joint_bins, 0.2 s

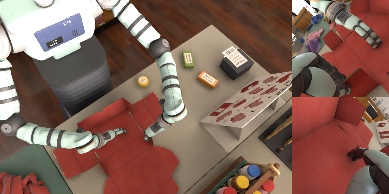R joints 48 30 -51 81 96 -69 -29, 470 -36 -3, 1 2 -100, 3 100 2, 81, tips 13 -32 88, 18 110 90, 3 111 90. L joints 59 31 -39 58 116 -84 -44, 574 112 70, 2 -9 -100, -4 100 -9, 0, tips 13 -33 104, 18 -41 105, 5 -43 104. Torso joints 255. Base. Camera 830 -90 1123, -36 25 -90, 55 83 1

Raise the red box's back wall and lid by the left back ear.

128 128 128 128 128 128 128 255 128 128 128 128 128 128 128 128 128 119 137 128 156 120 135 134 0 128 128 128 128 128 128 128 128 128 128 128 128 128
